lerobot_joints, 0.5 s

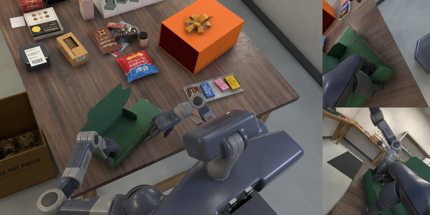R joints 65 22 -63 105 81 -90 -65, 387 -86 129, 8 42 -90, 9 90 43, 69, tips 15 -12 123, 16 101 125, 6 44 74, -10 41 65, -21 39 60. L joints 40 69 -101 82 91 -57 -49, 463 105 21, 0 18 -98, -4 98 18, 3, tips 18 -30 125, 24 -50 124, 6 -47 125, -10 -43 56, -22 -42 51. Torso joints 690. Base. Camera -179 476 1496, 41 -41 -82, -60 -80 10
{"right_j1.pos": 64.7, "right_j2.pos": 22.3, "right_j3.pos": -63.5, "right_j4.pos": 105.2, "right_j5.pos": 81.2, "right_j6.pos": -89.6, "right_j7.pos": -64.6, "right_grip.pos": 72, "right_thumb_x.pos": 14.8, "right_thumb_y.pos": -12.2, "right_thumb_z.pos": 123.0, "right_index_x.pos": 15.6, "right_index_y.pos": 101.2, "right_index_z.pos": 125.2, "right_middle_x.pos": 6.4, "right_middle_y.pos": 43.5, "right_middle_z.pos": 73.8, "right_ring_x.pos": -9.9, "right_ring_y.pos": 40.8, "right_ring_z.pos": 65.2, "right_little_x.pos": -21.3, "right_little_y.pos": 39.1, "right_little_z.pos": 59.5, "left_j1.pos": 40.1, "left_j2.pos": 69.4, "left_j3.pos": -101.5, "left_j4.pos": 82.4, "left_j5.pos": 90.7, "left_j6.pos": -57.1, "left_j7.pos": -49.2, "left_grip.pos": 3, "left_thumb_x.pos": 17.6, "left_thumb_y.pos": -30.4, "left_thumb_z.pos": 125.5, "left_index_x.pos": 24.4, "left_index_y.pos": -50.0, "left_index_z.pos": 123.7, "left_middle_x.pos": 6.4, "left_middle_y.pos": -47.1, "left_middle_z.pos": 124.7, "left_ring_x.pos": -10.4, "left_ring_y.pos": -42.7, "left_ring_z.pos": 56.5, "left_little_x.pos": -21.8, "left_little_y.pos": -41.7, "left_little_z.pos": 51.1, "t1.pos": 690.2, "forward.pos": 0.0, "left.pos": 0.0, "turn_left.pos": 0.0}

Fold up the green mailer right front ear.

{"right_j1.pos": 68.8, "right_j2.pos": 22.4, "right_j3.pos": -63.9, "right_j4.pos": 101.6, "right_j5.pos": 83.3, "right_j6.pos": -94.0, "right_j7.pos": -68.6, "right_grip.pos": 73, "right_thumb_x.pos": 14.8, "right_thumb_y.pos": -12.3, "right_thumb_z.pos": 123.2, "right_index_x.pos": 15.7, "right_index_y.pos": 105.4, "right_index_z.pos": 123.4, "right_middle_x.pos": 6.4, "right_middle_y.pos": 43.2, "right_middle_z.pos": 73.7, "right_ring_x.pos": -9.9, "right_ring_y.pos": 40.9, "right_ring_z.pos": 65.0, "right_little_x.pos": -20.9, "right_little_y.pos": 39.0, "right_little_z.pos": 59.3, "left_j1.pos": 39.9, "left_j2.pos": 69.4, "left_j3.pos": -102.0, "left_j4.pos": 82.6, "left_j5.pos": 90.3, "left_j6.pos": -57.3, "left_j7.pos": -49.1, "left_grip.pos": 0, "left_thumb_x.pos": 20.4, "left_thumb_y.pos": -77.4, "left_thumb_z.pos": 100.5, "left_index_x.pos": 19.3, "left_index_y.pos": -35.3, "left_index_z.pos": 115.7, "left_middle_x.pos": 3.0, "left_middle_y.pos": -27.5, "left_middle_z.pos": 111.5, "left_ring_x.pos": -10.6, "left_ring_y.pos": -42.6, "left_ring_z.pos": 56.3, "left_little_x.pos": -21.4, "left_little_y.pos": -41.1, "left_little_z.pos": 51.9, "t1.pos": 690.0, "forward.pos": 0.0, "left.pos": 0.0, "turn_left.pos": 0.0}
